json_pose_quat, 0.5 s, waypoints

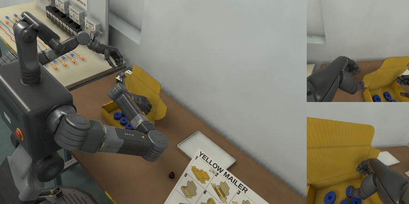R 491 -42 137, 28 32 -90, 78 -62 2, 54, tips 15 12 124, 21 81 126, 4 81 125, -12 81 122, -27 84 109. L 548 210 224, -1 -77 -64, -100 1 0, 30, tips 15 -24 124, 20 -69 126, 4 -69 125, -13 -70 122, -27 -72 109. Base. Camera -322 -838 1171, 57 49 -66, 73 -68 12
{"right": {"position": [0.491, -0.042, 0.137], "rotation": [0.086, -0.876, -0.428, -0.204], "gripper": 0.054, "thumb": [0.015, 0.012, 0.124], "index": [0.021, 0.081, 0.126], "middle": [0.004, 0.081, 0.125], "ring": [-0.012, 0.081, 0.122], "little": [-0.027, 0.084, 0.109]}, "left": {"position": [0.548, 0.210, 0.224], "rotation": [0.301, 0.635, -0.645, 0.299], "gripper": 0.030, "thumb": [0.015, -0.024, 0.124], "index": [0.020, -0.069, 0.126], "middle": [0.004, -0.069, 0.125], "ring": [-0.013, -0.070, 0.122], "little": [-0.027, -0.072, 0.109]}, "base": [0.000, 0.000, 0.000]}

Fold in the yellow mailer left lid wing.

{"right": {"position": [0.508, -0.186, 0.190], "rotation": [0.237, -0.754, -0.561, -0.247], "index": [0.021, 0.082, 0.126]}, "left": {"position": [0.547, 0.210, 0.224], "rotation": [0.301, 0.636, -0.645, 0.298], "index": [0.021, -0.069, 0.126], "middle": [0.004, -0.070, 0.125], "little": [-0.028, -0.071, 0.109]}}
